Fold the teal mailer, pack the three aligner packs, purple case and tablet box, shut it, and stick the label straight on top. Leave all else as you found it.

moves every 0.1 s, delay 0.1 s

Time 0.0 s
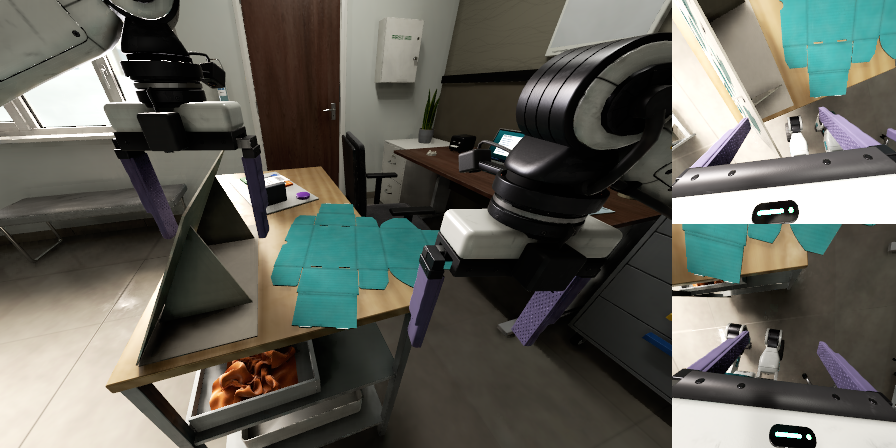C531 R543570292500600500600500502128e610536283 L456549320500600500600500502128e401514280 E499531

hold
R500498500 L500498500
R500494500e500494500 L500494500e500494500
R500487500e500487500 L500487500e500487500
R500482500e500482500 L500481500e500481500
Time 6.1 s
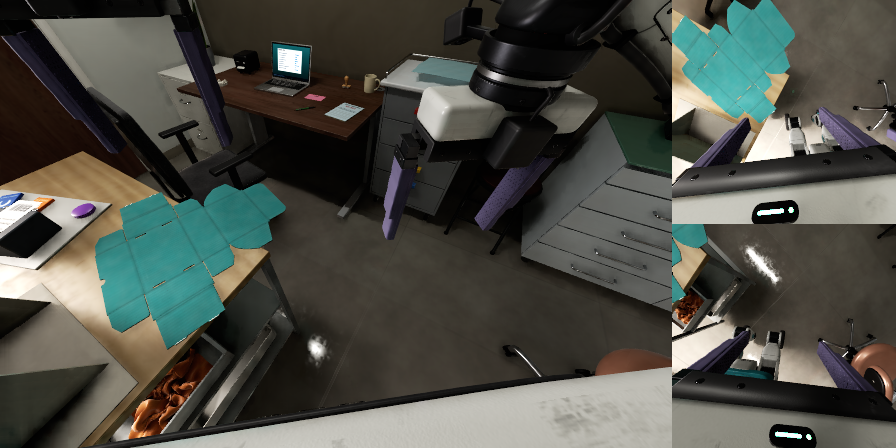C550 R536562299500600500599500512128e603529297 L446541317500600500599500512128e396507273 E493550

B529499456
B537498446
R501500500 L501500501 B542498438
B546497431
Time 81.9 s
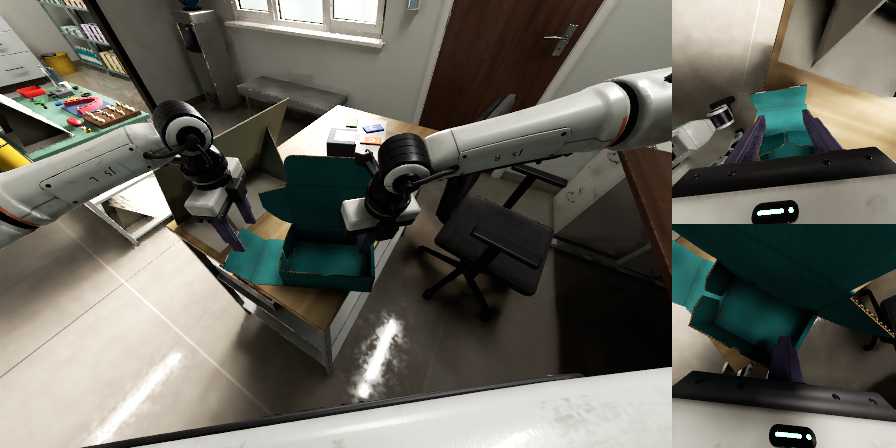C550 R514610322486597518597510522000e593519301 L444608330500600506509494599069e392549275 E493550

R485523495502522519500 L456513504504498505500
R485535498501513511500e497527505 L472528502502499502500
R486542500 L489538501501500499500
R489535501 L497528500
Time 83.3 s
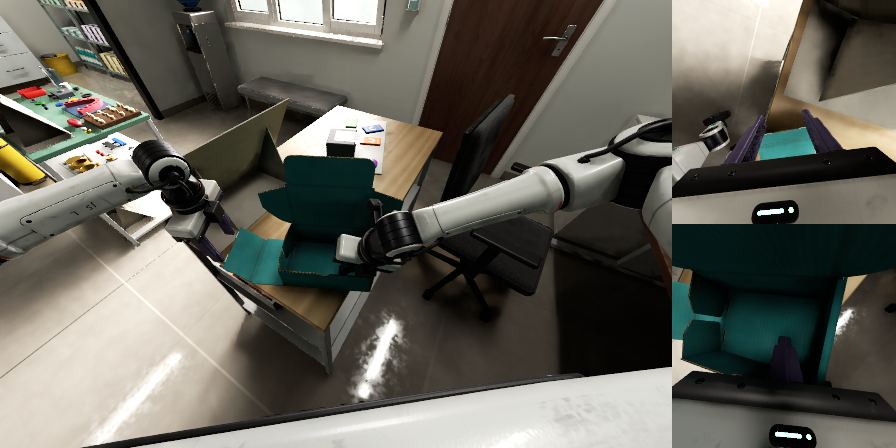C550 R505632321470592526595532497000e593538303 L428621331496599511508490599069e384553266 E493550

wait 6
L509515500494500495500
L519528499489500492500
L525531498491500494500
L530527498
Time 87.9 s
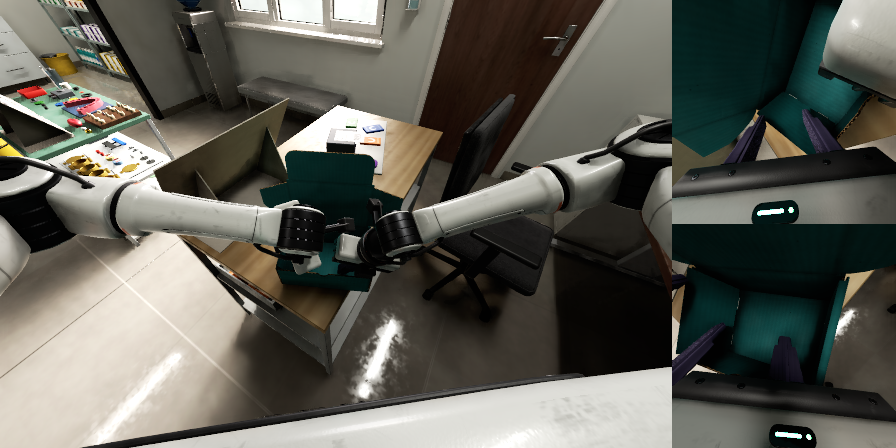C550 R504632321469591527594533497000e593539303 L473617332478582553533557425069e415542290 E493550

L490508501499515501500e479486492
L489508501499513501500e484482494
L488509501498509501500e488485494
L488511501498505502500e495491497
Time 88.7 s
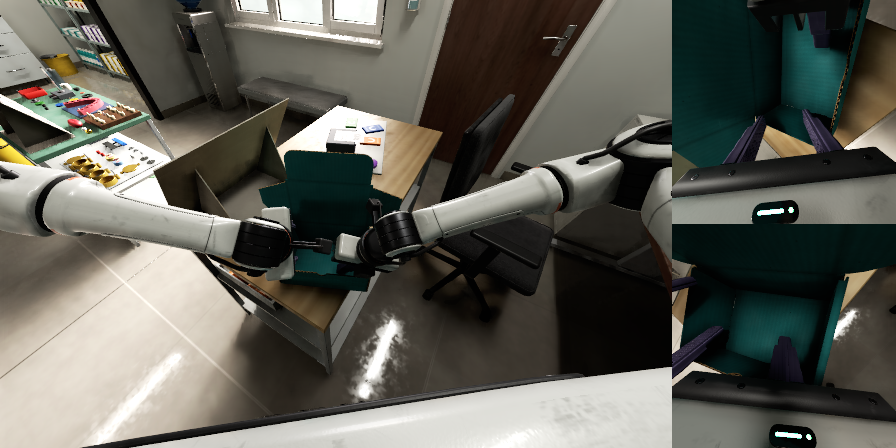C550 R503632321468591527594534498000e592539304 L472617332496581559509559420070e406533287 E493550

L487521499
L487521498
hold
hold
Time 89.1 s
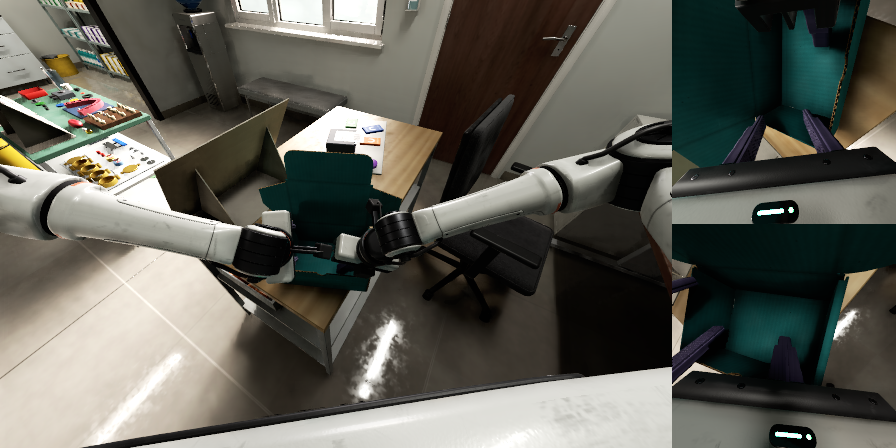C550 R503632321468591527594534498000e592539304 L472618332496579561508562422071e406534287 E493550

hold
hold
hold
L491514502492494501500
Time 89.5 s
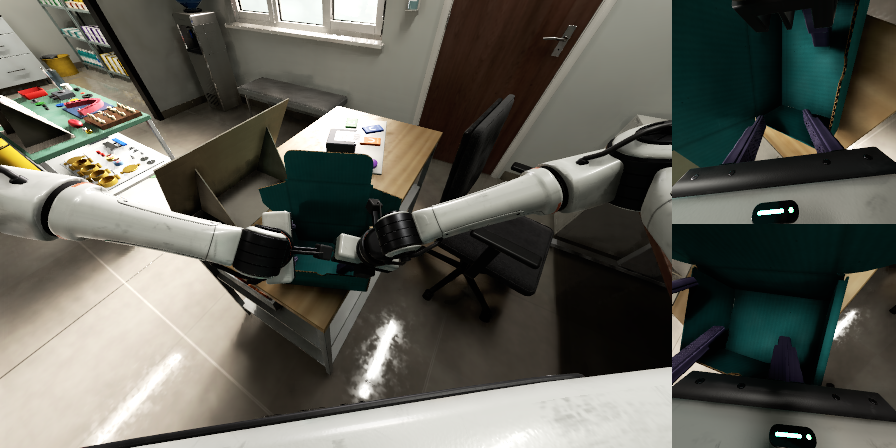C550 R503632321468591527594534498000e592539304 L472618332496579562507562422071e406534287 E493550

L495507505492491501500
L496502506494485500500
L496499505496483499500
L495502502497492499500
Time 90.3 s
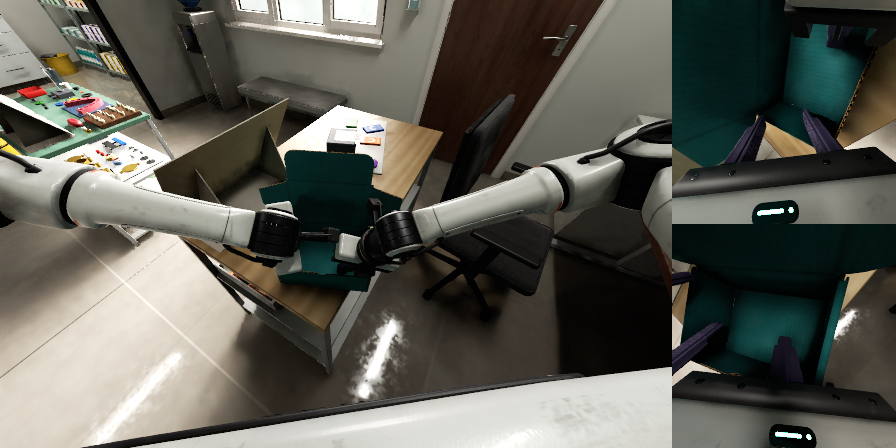C550 R503632321468591527594534498000e593539303 L472617333488582556518557420069e409533288 E493550

L491510500498506501500
L490512499498503502500
L490515499
L490518498
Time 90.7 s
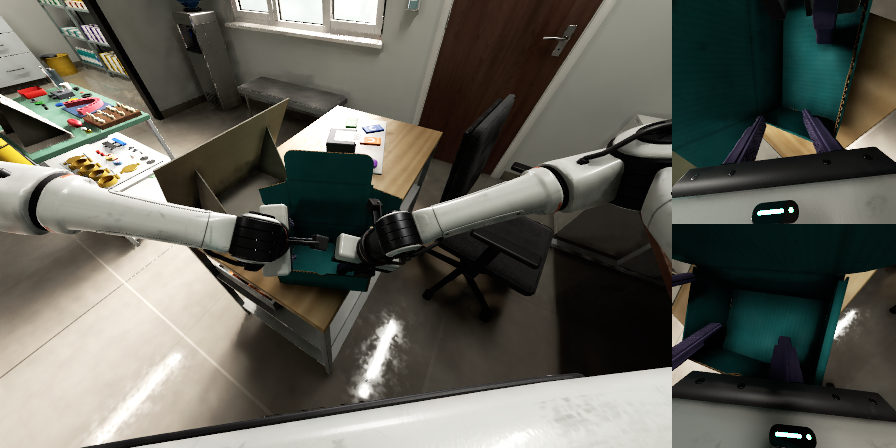C550 R503632321468591527594534498000e593539303 L471617333497582558508558419070e405533286 E493550

L490520498
L490520498
hold
hold
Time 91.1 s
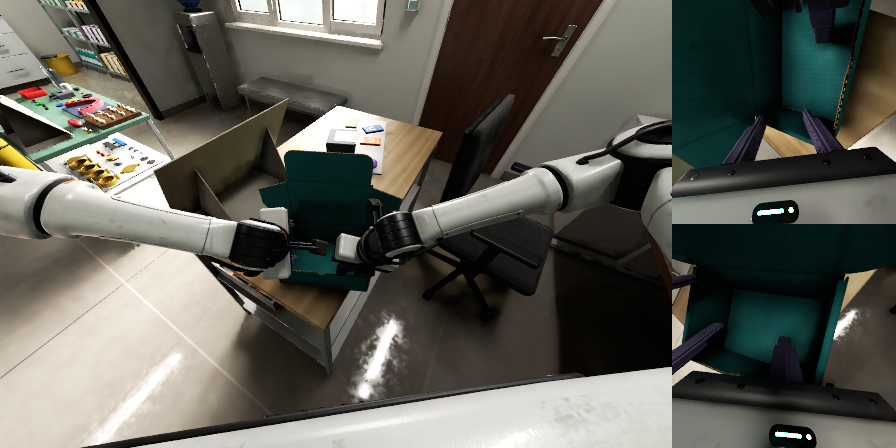C550 R503632321468591527594534498000e592539304 L471619334497580560507560420070e405534286 E493550

hold
hold
L496500499491490501492
L502483500488481500500
L502471501484474496500
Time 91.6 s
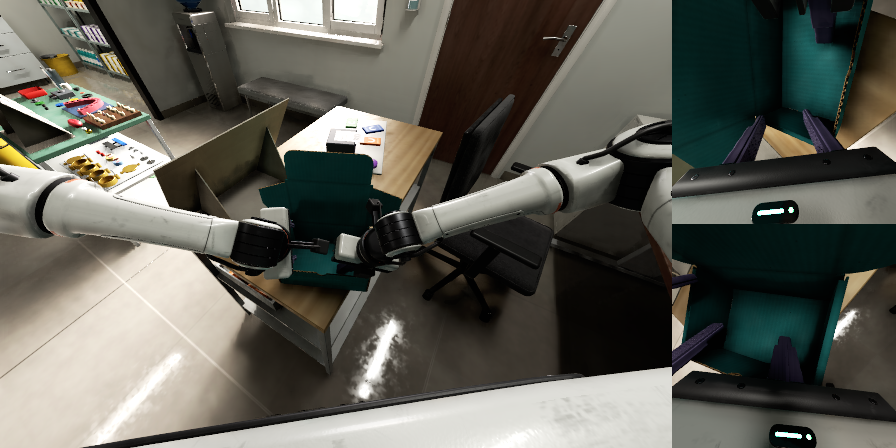C550 R503632321468591527594534498000e593539304 L471618333496580559508559420070e406533287 E493550

L499469498480469492500
R503510499 L497481495482465489500
L497494495487464488500
L496501496490463488500
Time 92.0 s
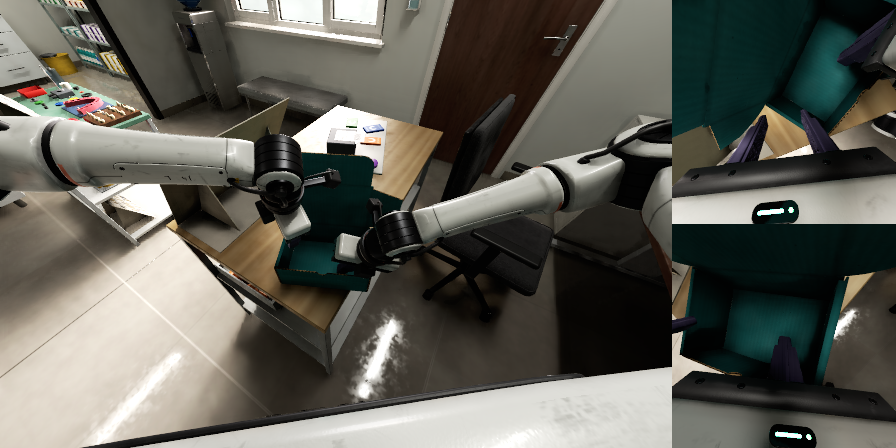C550 R503632321468591527594534498000e593539303 L471606332484594529553534422062e412528289 E493550

L495503497491462488500
L496505496491462488500
L497508497492464489500
L499519498494473492500
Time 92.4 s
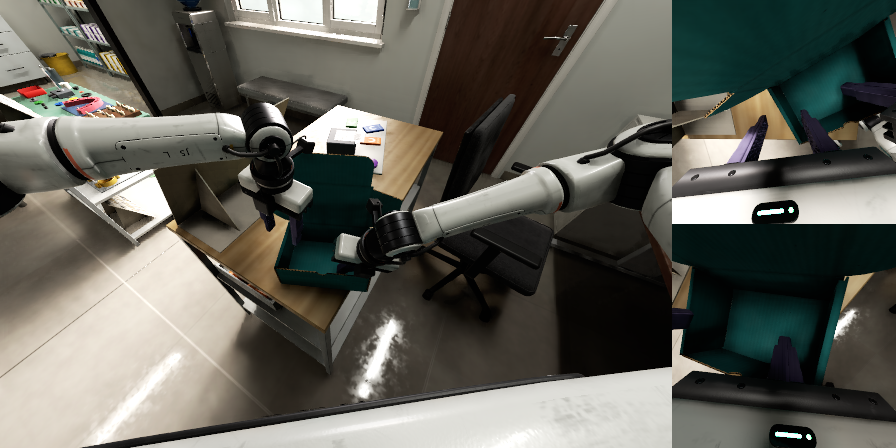C550 R503632321468591527594534498000e593539303 L469607330491599508592511462062e410532288 E493550

L499531499496483494500
L500534500499492497500
L500530501
L500518501500500500500
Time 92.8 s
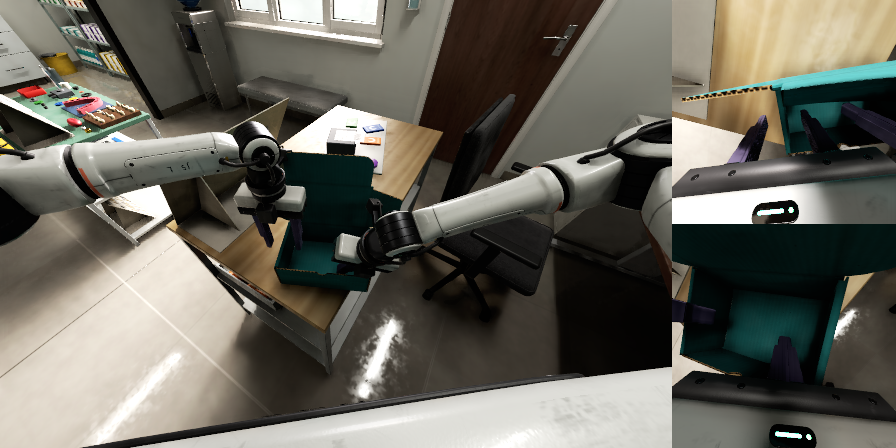C550 R503632321468591527594534498000e593539303 L469618329500600500599500490062e408539287 E493550

hold
hold
hold
hold
R509491499 L500501501500500500460
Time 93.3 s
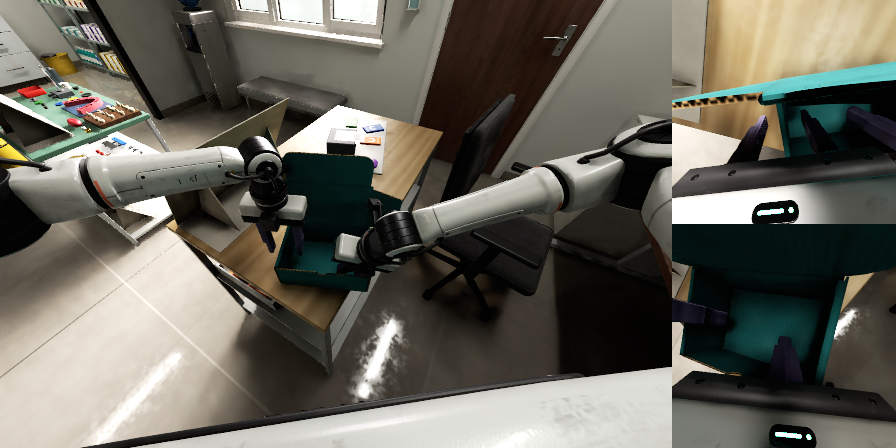C550 R503632321468591527594534498000e593539303 L469622329500600500599500490062e408542287 E493550

R514473498499501498500 L500501501500500500460
R512458499e517471491 L500500500500500500460
R512455498500501500500e515469489 L500500499500500500460
R512456499 L500500499500500500480
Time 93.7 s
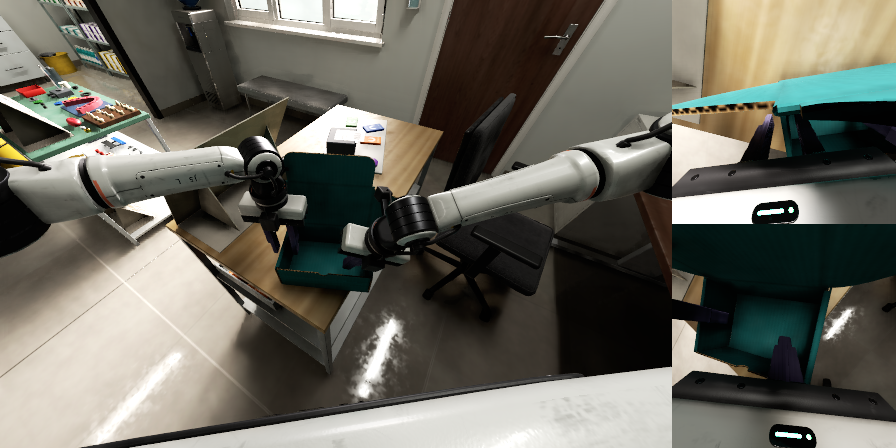C550 R507624320470592526595532496000e598531300 L469622329500600500599500490039e408542287 E493550

R511457500
R509461499 L500501500500499500500
R506464499 L499498500
R507467499499500498500 L499482500
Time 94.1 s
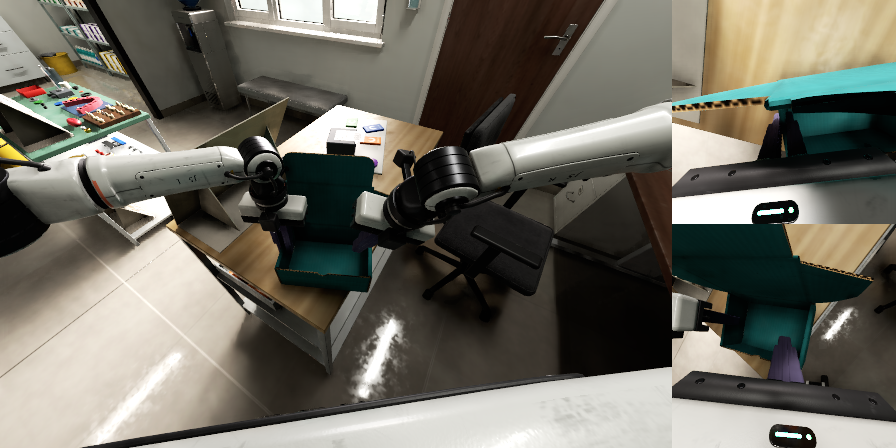C550 R512603320469591527594533496000e605521294 L469622329500600500600500490009e408542287 E493550

R512470499498499496500 L499464499
R520475498497496493500 L497457492500498500500
R527481496495494490500e506486490 L494461483500495500500
R532486494494492487500e505487491 L490471473500493500500
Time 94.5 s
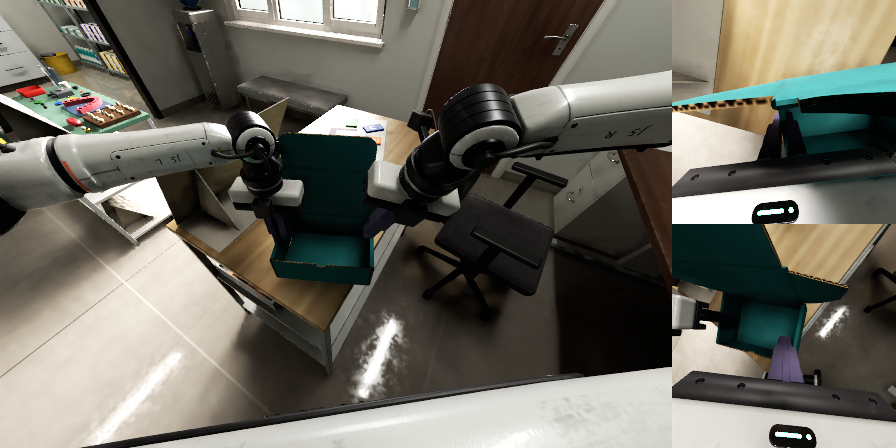C550 R518589319474594524596527498000e609515290 L468610327500600500600500492009e406535286 E493550

R536489493493491485500e504490493 L487479465500491500500
R537491493493491485500 L486484462499490500500
R534491495494492486500 L486487465499490500500
R522495497496495491500 L490491474499493500500
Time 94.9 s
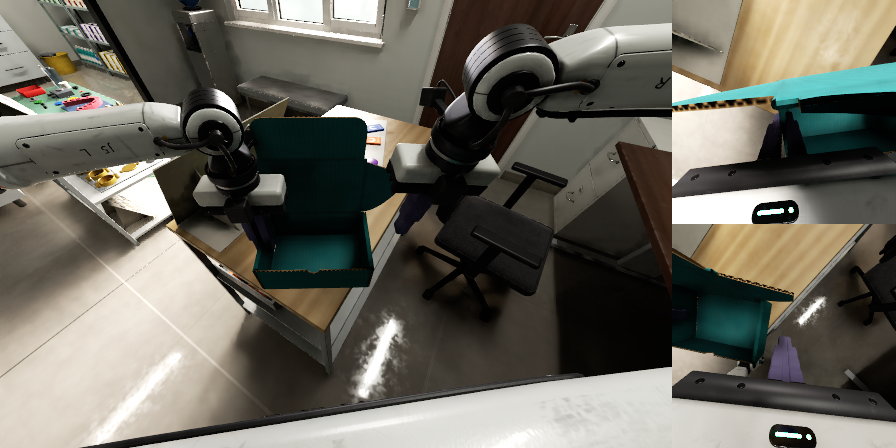C550 R533584316491599512599508509000e611510286 L463599313499600501600500505009e396530279 E493550

L494495483499496500500
L497498491499498500500
hold
hold
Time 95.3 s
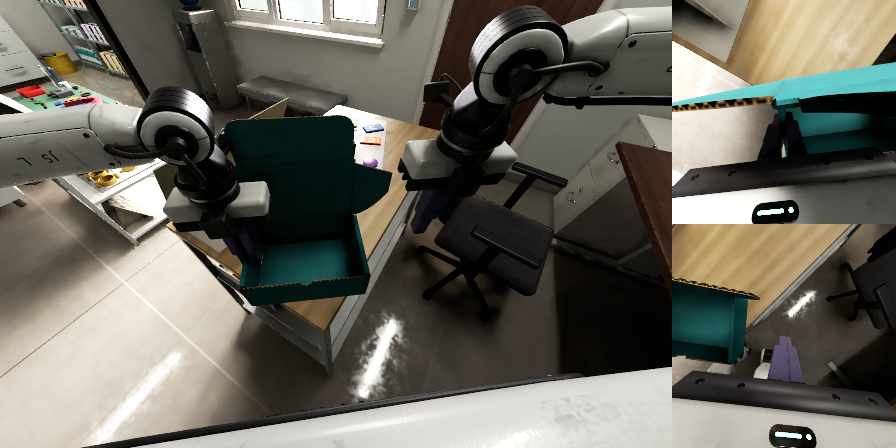C550 R538582315498600508599501513000e611510286 L460596305499600500599501512009e391529275 E493550

hold
hold
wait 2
R500500499 L500499499
hold
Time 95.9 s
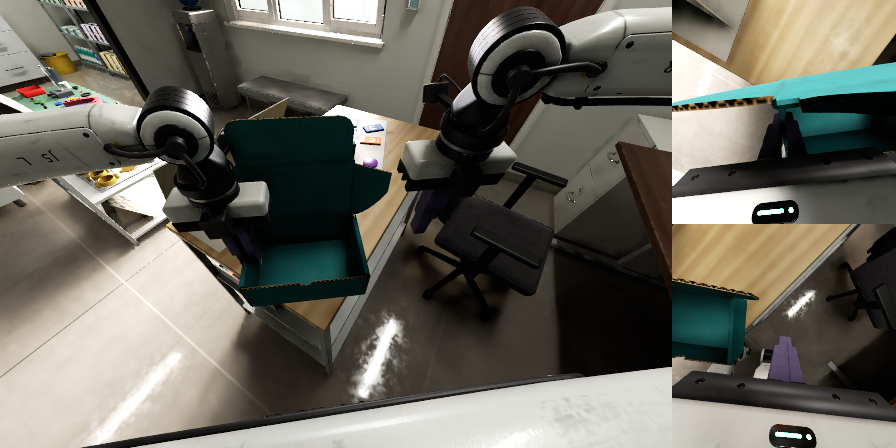C550 R539582315499600508599500513000e611510286 L460596305499600500599501512009e391529275 E493550

hold
hold
B500500501
B500500506
B500500513
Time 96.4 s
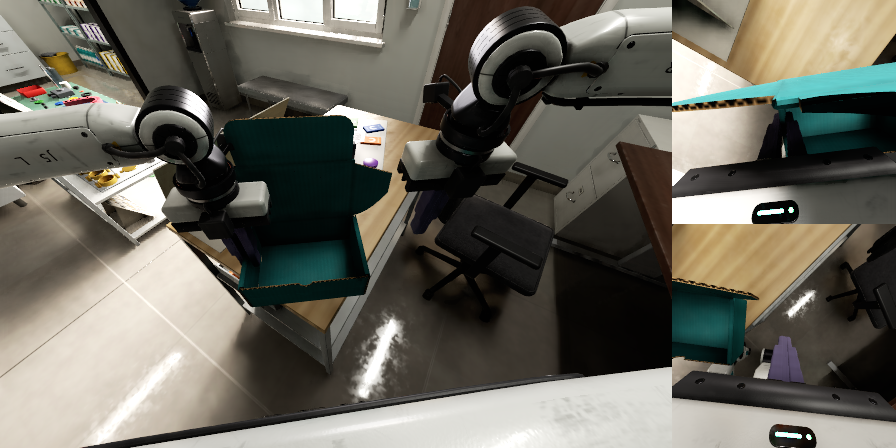C550 R538582315498600509599500513000e611510286 L460596305499600500599501512009e391529275 E493550

R500500500 B500500520
L500500500500499499500 B500500527
B500500533
B500500539
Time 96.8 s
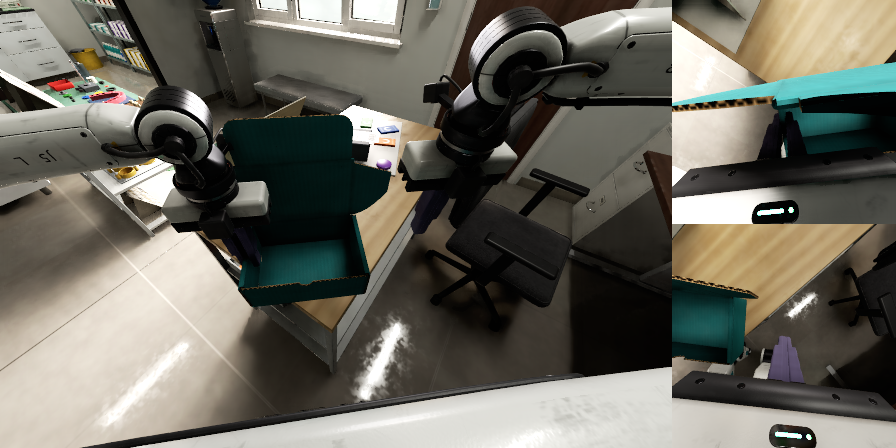C550 R539582315498600508599500513000e611510286 L460596305499600500599501513009e391529275 E493550

R499500500 B500500546
B500500552
L499500500 B500500556
B500500561
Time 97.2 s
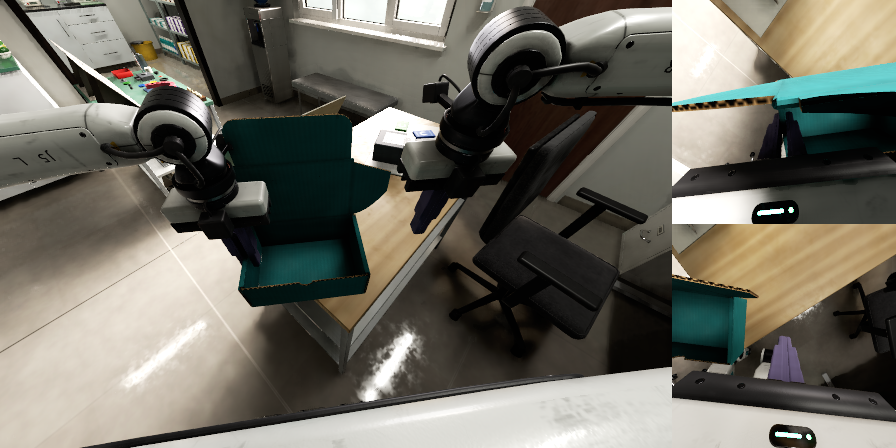C550 R538582315498600508599500513000e611510286 L460596305500600500599500513009e391529275 E493550

B500500566
B500500570
B500500573
L500500499 B500500576
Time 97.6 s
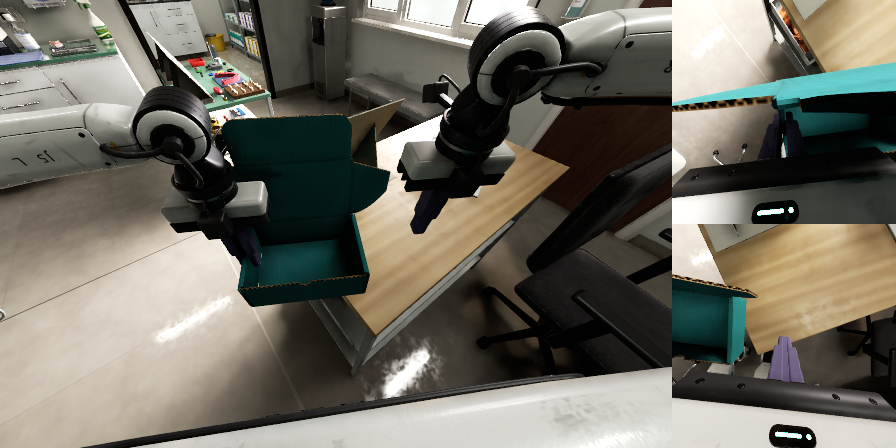C550 R538582315499600508599500513000e611510286 L459596305500600500599500513009e390529275 E493550

R499500500 B500500579
B500500581
B500500583
B500500584
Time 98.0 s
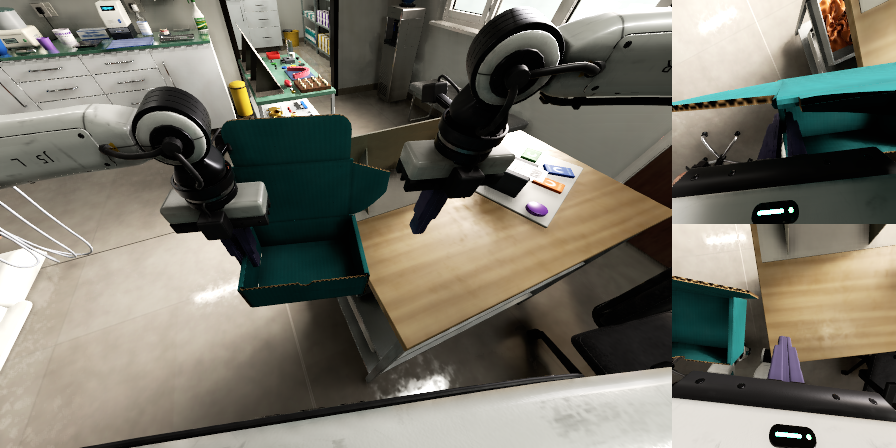C550 R538582315499600508599500513000e613510283 L459596305500600500599500513009e392529278 E493550

B500500584
B500500583
B500500582
B500500581
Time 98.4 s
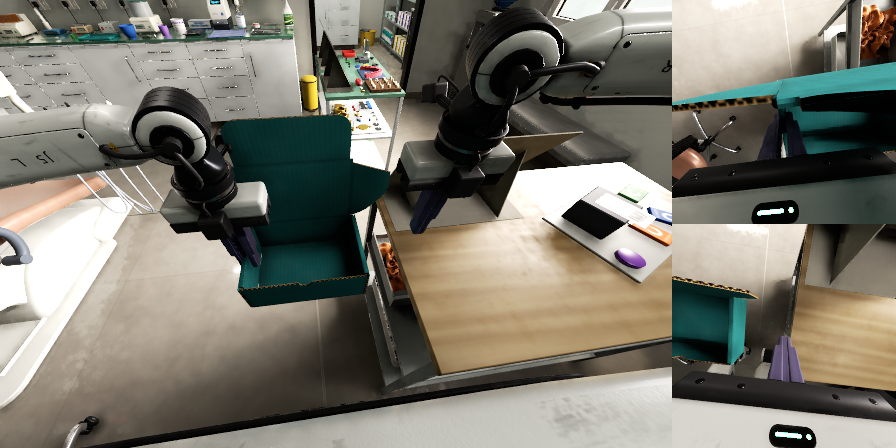C550 R538582315499600508599500513000e610510286 L459596305500600500599500513009e390529275 E493550

B500500580
B500500577
B500500574
R501500500 B500500570
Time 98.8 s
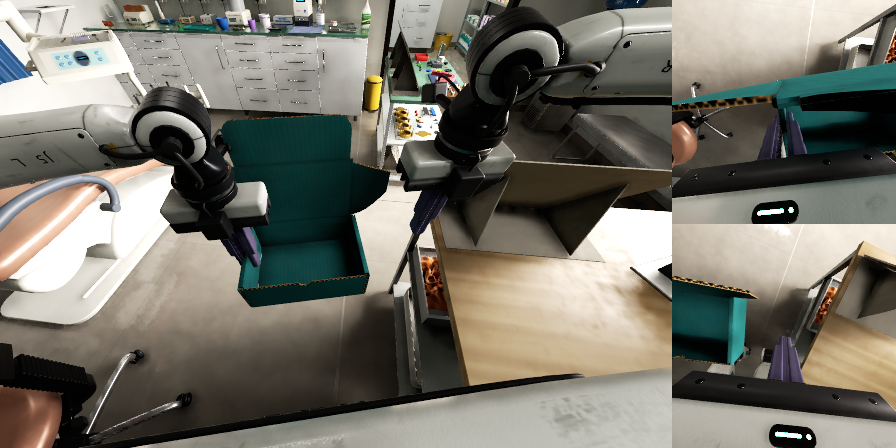C550 R538582315499600508599500513000e612510283 L459596305500600500599500513009e392529278 E493550

B500500566
B500500561
B500500557
B500500552
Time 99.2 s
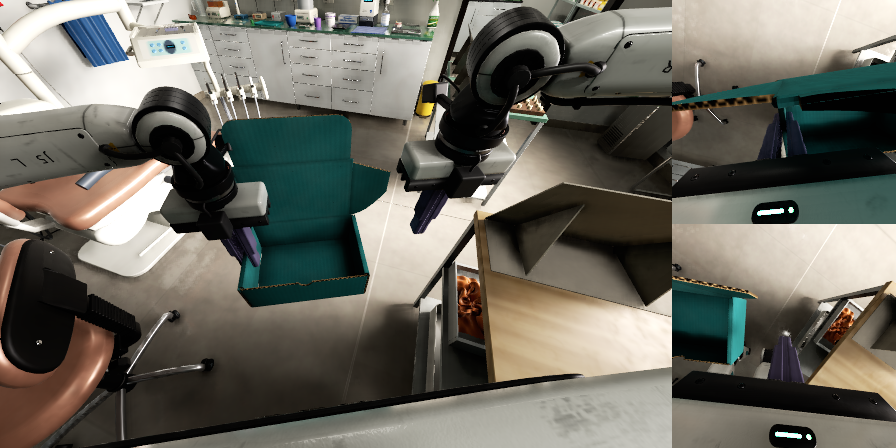C550 R538582315499600508599500513000e612510284 L459596305500600500599500513009e392529277 E493550

B500500546
B500500540
B500500533
R501500500 L501500501 B500500527
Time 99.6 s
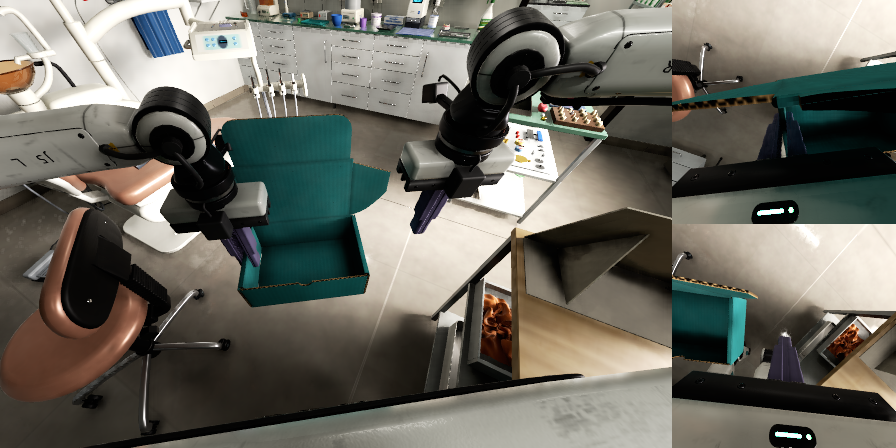C550 R538582315499600508599500513000e611510285 L459596305500600500599500513009e391529276 E493550

B500500521
B500500514
L501499500 B500500507
B501500501
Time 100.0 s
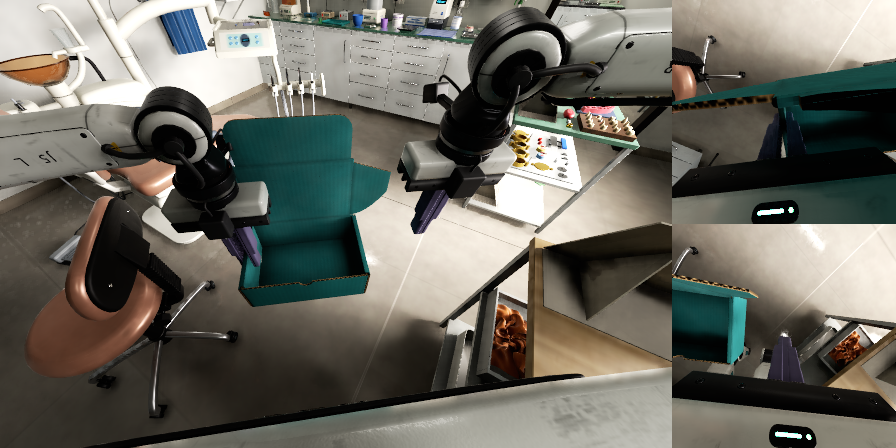C550 R539582315499600508599500513000e611510286 L460596305500600500599500513009e391529275 E493550

B505500497
R501500500 B510500493
B515500491
B520500488
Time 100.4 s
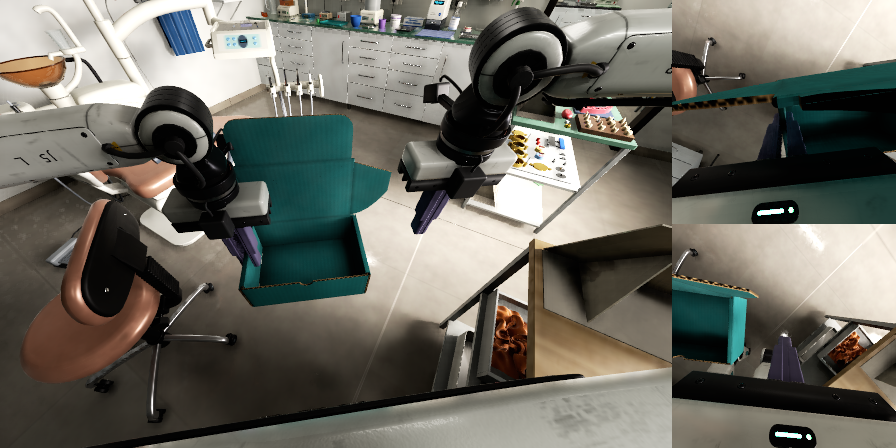C550 R539582315498600509599500513000e611510285 L460596305500600500599500513009e391529274 E493550

B524500485
B529499482
B533499479
L500500501500501500500 B538499477
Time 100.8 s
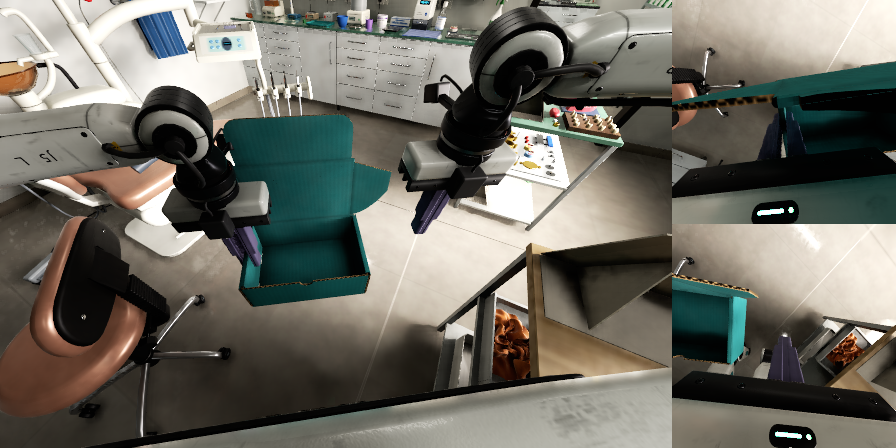C550 R539582315498600509599500513000e611510285 L460596305500600500599500513009e391529273 E493550

B542499474
B546499471
B549499469
L501500500 B553498467
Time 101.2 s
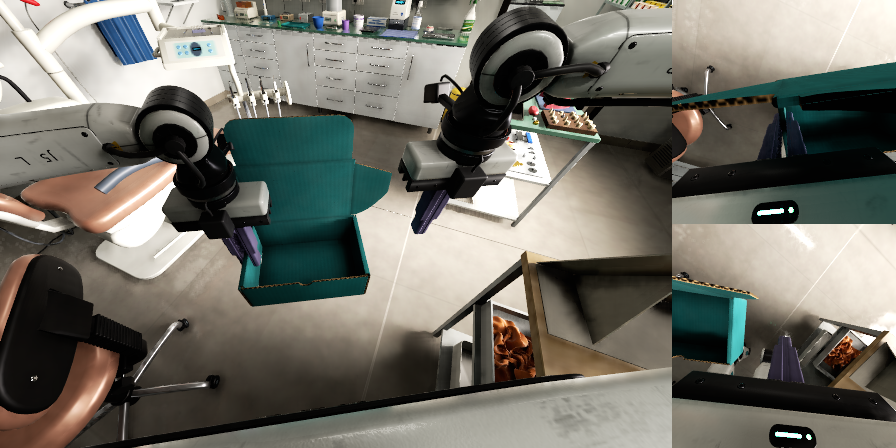C550 R539582315498600509599500513000e610510284 L460596305499600500599501512009e391529271 E493550

B556498465
B559498463
B562498461
B565498460
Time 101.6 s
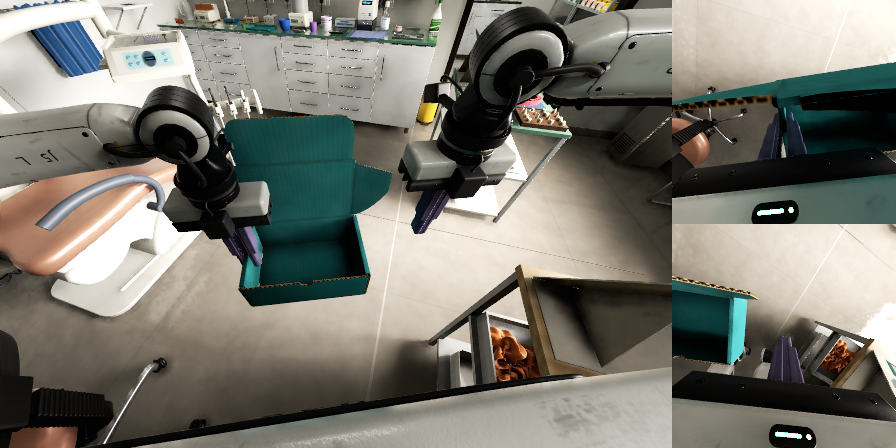C550 R539582315498600509599500513000e610510284 L460596305500600500599501512009e391529270 E493550

B567498459
B569497457
B571497456
R501500500 B572497455
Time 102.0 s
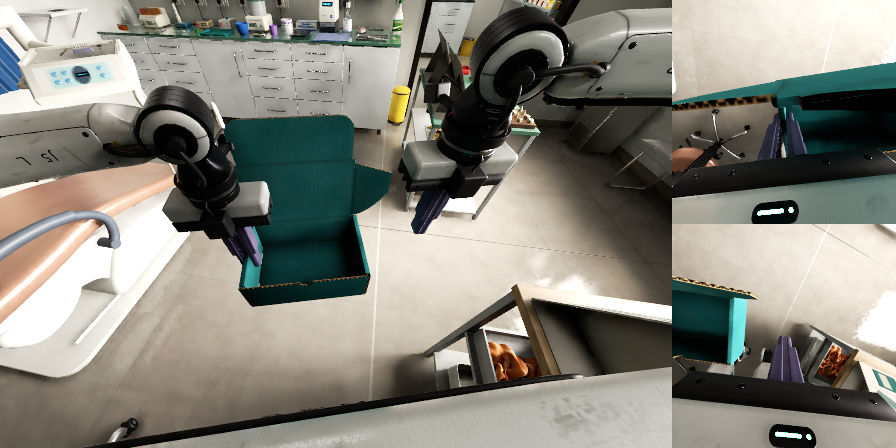C550 R539582315498600509599500513000e611510286 L460596305500600500599500512009e391529275 E493550

B573497454
B574497454
B574497454
B574497454
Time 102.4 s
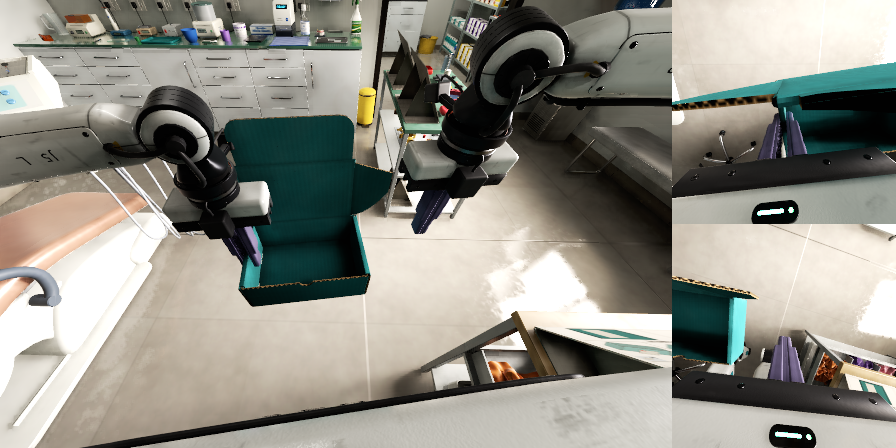C550 R539582315498600509599500513000e610510283 L460596305499600500599501512009e391529269 E493550

B574497454
B573497454
B572497455
B571497456
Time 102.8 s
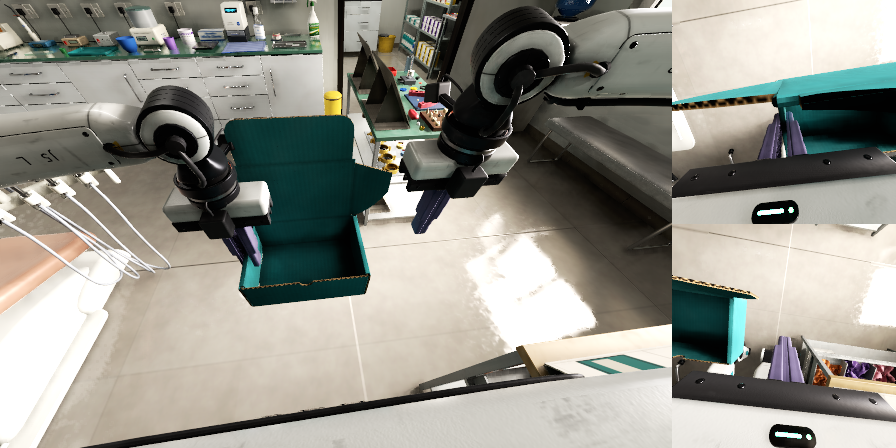C550 R539582315498600509599500513000e611510285 L460596305500600500599501512009e391529275 E493550

B570497457
B568497457
B566497459
B563498461
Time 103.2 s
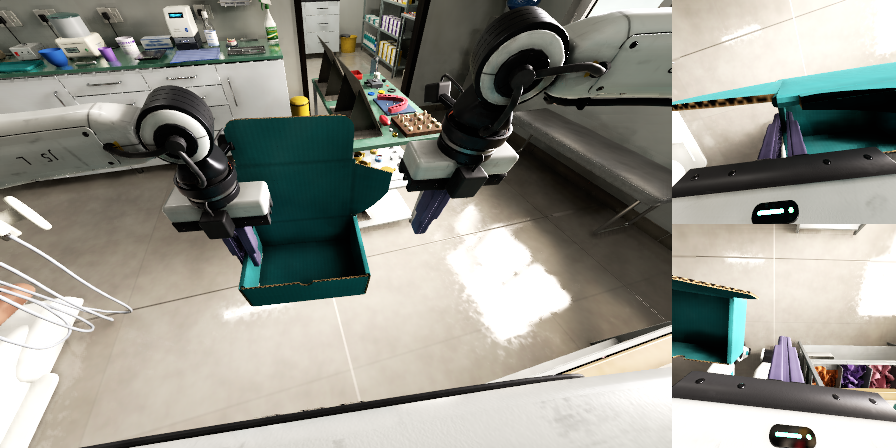C550 R539582315498600508599500513000e611510285 L460596305500600500599501512009e391529275 E493550

B560498462
B557498464
B555498466
B551499468
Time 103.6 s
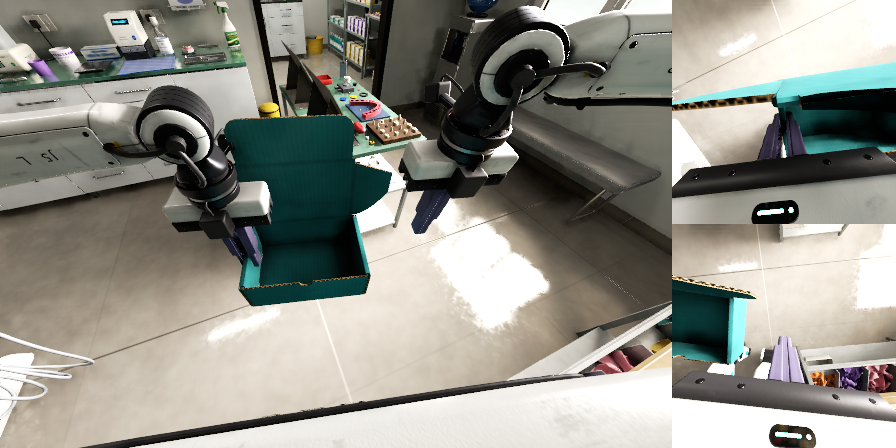C550 R539582315498600508599501513000e611510284 L460596305499600500599501512009e391529271 E493550

B547499471
B543499473
R500500499 B539499476
B535499478
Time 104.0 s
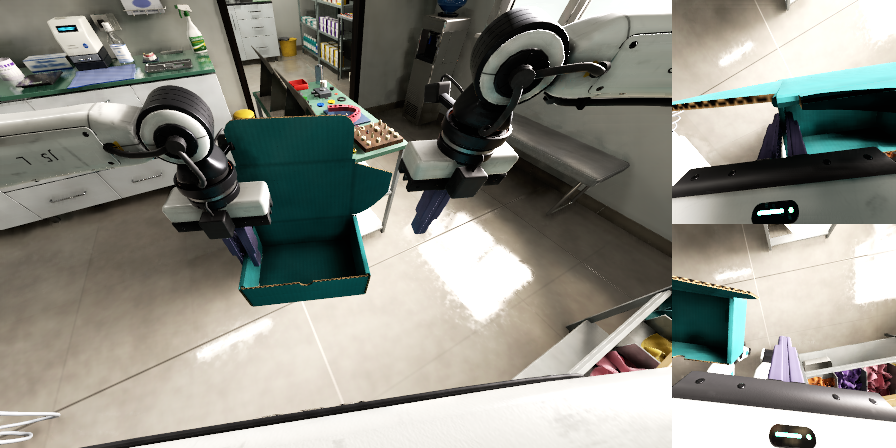C550 R539582315498600508599500513000e611510284 L460596305499600500599501512009e391529272 E493550

B531500481
B526500484
B521500487
B516500490
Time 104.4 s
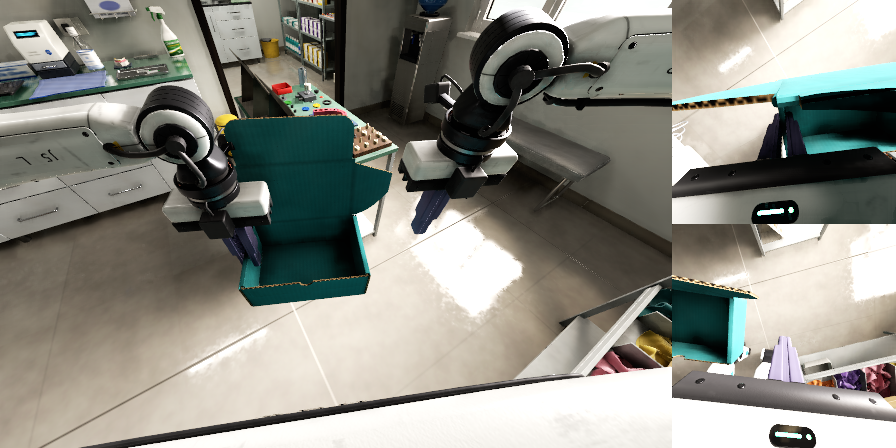C550 R539582315498600508599500513000e611510285 L460596305499600500599501512009e391529275 E493550

B512500492
B507500495
hold
B504500494
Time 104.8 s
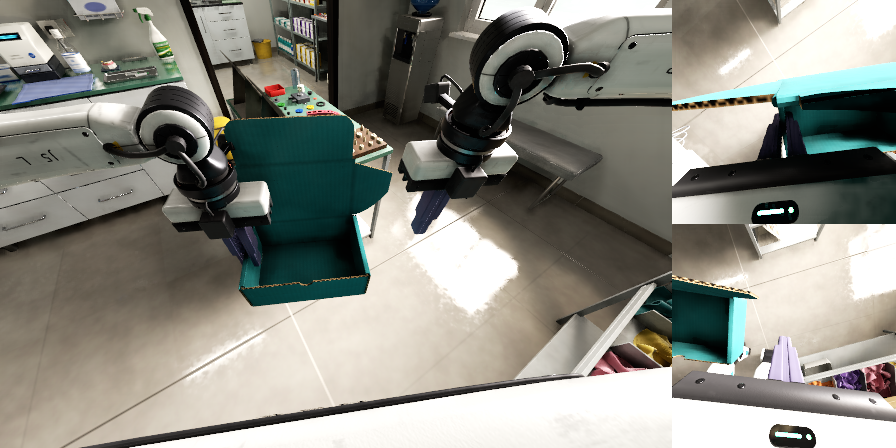C550 R539582315498600508599500513000e611510285 L460596305499600500599501512009e391529275 E493550

B510500486
B518499476
B524499467
B530499459
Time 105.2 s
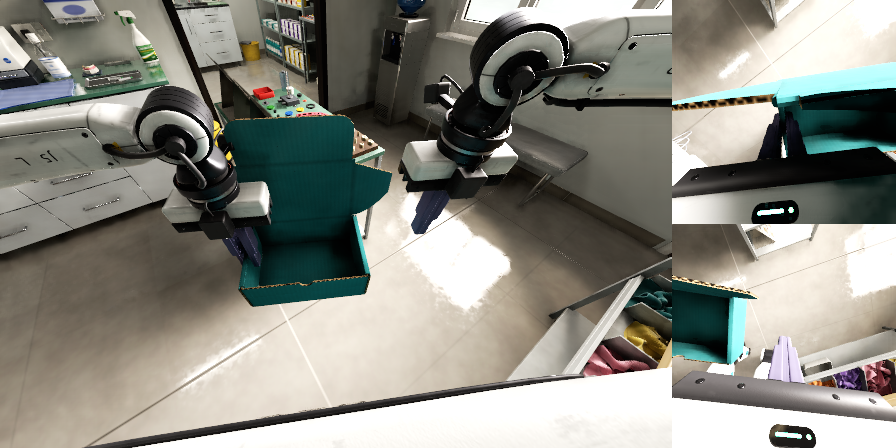C550 R539582315499600509599500513000e611510286 L460596305500600500599500512009e391529276 E493550

B535499451
B540498444
B545497438
L501500501 B549497433
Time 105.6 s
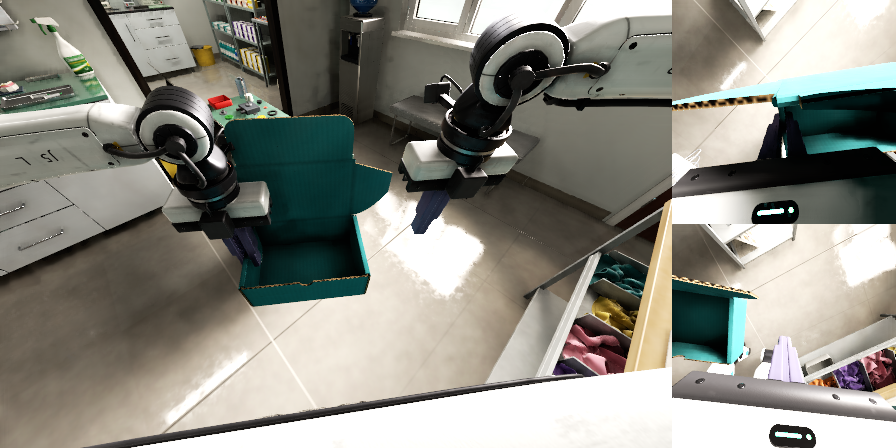C550 R539582315498600509599500513000e610510286 L460596305500600500599500512009e390529270 E493550

R501500500 B551497428
R501500500 B554496424
B556496421
B557496420
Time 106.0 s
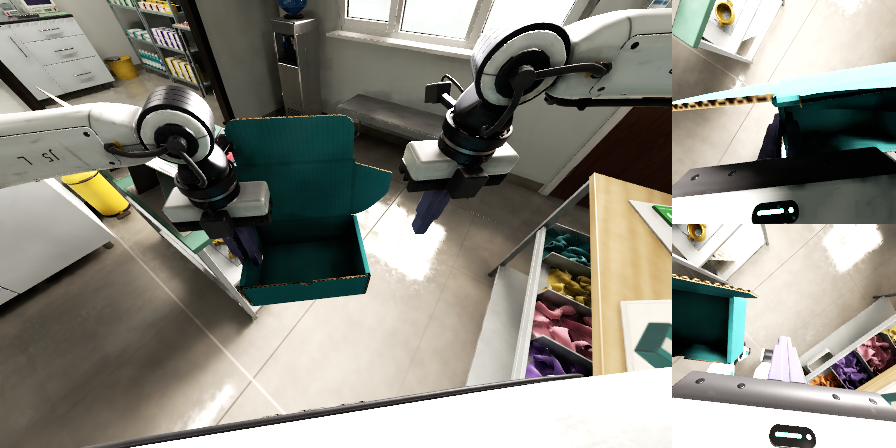C550 R539582315498600509599500513000e610510286 L460596305500600500599500512009e390529269 E493550

L501500500 B557495419
B557495420
B556496421
B554497424
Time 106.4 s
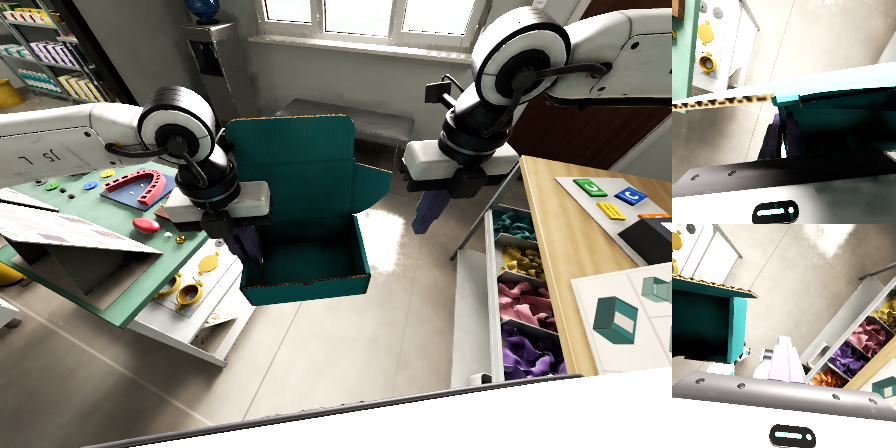C550 R539582315498600509599501513000e609510285 L460596305500600500599501512009e390529269 E493550

B552497427
B549497432
B545497438
B540497444
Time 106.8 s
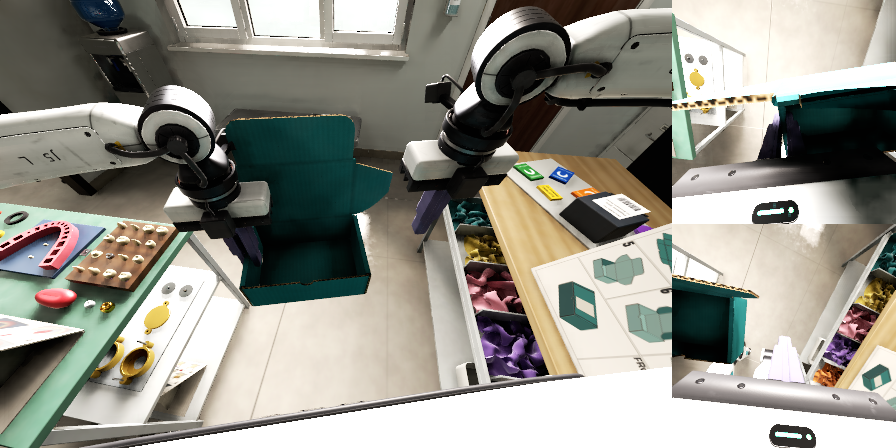C550 R539582315498600508599501513000e610510285 L460596305499600499599501512009e390529270 E493550

B535498451
B529499458
L499499499 B523500466
L499499499 B517500475
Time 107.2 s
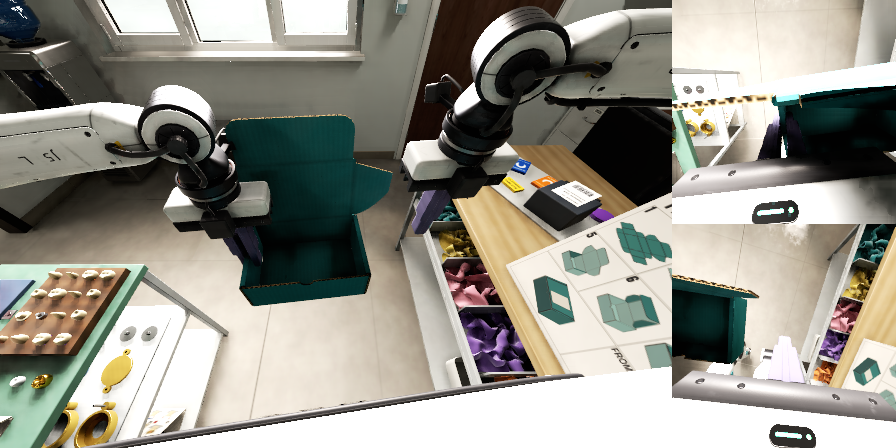C550 R539582315498600508599501513000e610510285 L460596305499600499599501512009e391529273 E493550

R499500499 B511500485
R499500500 B505500494
L499500499 B504500498
B508500499
